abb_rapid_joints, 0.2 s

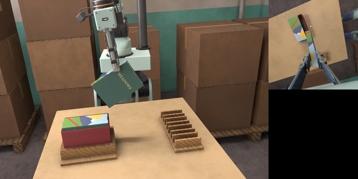R joints 4 27 4 81 5 73 86, 566 16 287, 0 11 -99, -100 -3 0, 21. Torso joints 438. Base. Camera 1363 83 516, -93 -1 -38, 1 100 -6
MoveAbsJ [4.3,26.8,4.0,80.9,4.6,72.5,86.1], vmax, fine, tool0;
g_MoveTo 21.4;
Set_torso [438.0];
Set_base [0.0,0.0,0.0];

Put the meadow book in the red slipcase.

MoveAbsJ [-1.6,27.4,-0.6,81.1,-9.2,71.0,90.2], vmax, fine, tool0;
g_MoveTo 0.0;
Set_base [-0.1,0.0,0.0];
